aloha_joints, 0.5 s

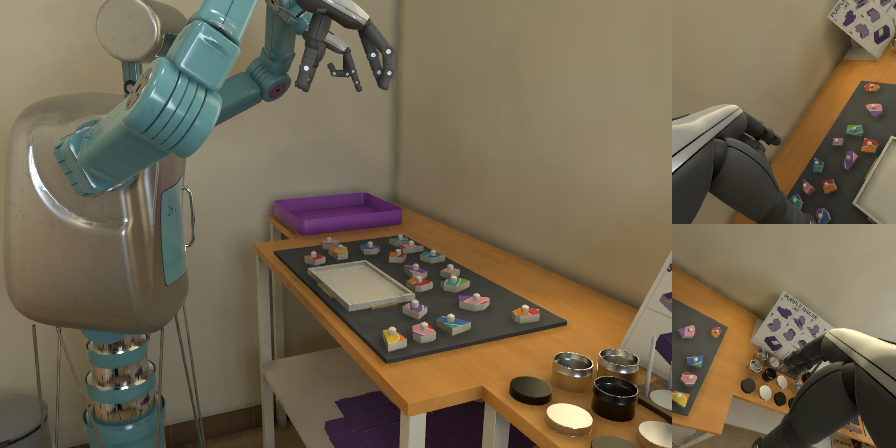R joints 123 53 -55 93 83 -115 36, 468 -320 474, 0 0 -100, 100 0 0, 96, tips 15 -12 123, 21 106 124, 4 106 125. L joints 121 32 -58 98 80 -115 61, 476 158 448, 0 0 -100, -100 0 0, 72, tips 15 12 123, 16 -106 124, 6 -44 74. Torso joints 270. Base. Camera 413 -1186 496, 5 96 -26, 100 -5 0
[2.113, 0.555, -1.014, 1.712, 1.394, -2.007, 1.056, 0.75, 0.015, 0.012, 0.123, 0.016, -0.106, 0.124, 0.006, -0.044, 0.074, 2.143, 0.917, -0.956, 1.625, 1.443, -2.004, 0.637, 1.00, 0.015, -0.012, 0.123, 0.021, 0.106, 0.124, 0.004, 0.106, 0.125, 0.270, 0.000, 0.000, 0.000]

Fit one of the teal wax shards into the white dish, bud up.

[2.114, 0.555, -1.014, 1.712, 1.394, -2.009, 1.057, 0.75, 0.015, 0.012, 0.123, 0.016, -0.106, 0.124, 0.006, -0.044, 0.075, 2.145, 0.916, -0.955, 1.625, 1.444, -2.005, 0.637, 1.00, 0.015, -0.012, 0.123, 0.021, 0.106, 0.124, 0.004, 0.106, 0.125, 0.270, 0.037, -0.070, -0.283]
